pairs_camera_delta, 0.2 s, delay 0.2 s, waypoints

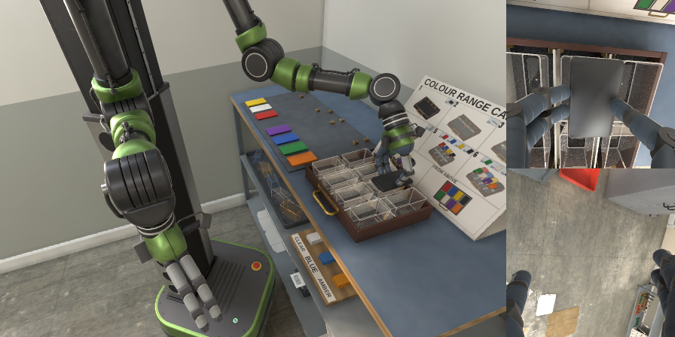R -99 223 499, 40 91 13, 45 -7 -89, 126, tips 0 -75 146, 12 74 147, -12 74 147. L 388 19 822, 13 83 54, 29 49 -82, 42, tips 0 29 145, 12 -29 146, -12 -29 146. Base. Camera 643, -9 -79 -60

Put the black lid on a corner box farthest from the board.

R: position x=+0 y=-1 z=+0 index index_x=+0 index_y=+0 index_z=+0 middle middle_x=+0 middle_y=+0 middle_z=+0 | L: position x=+15 y=+22 z=-32 grip=-15 thumb thumb_x=+0 thumb_y=-11 thumb_z=-3 index index_x=+0 index_y=+7 index_z=-2 middle middle_x=+0 middle_y=+7 middle_z=-1 | base forward=+0 left=+0 turn_left=+0.0
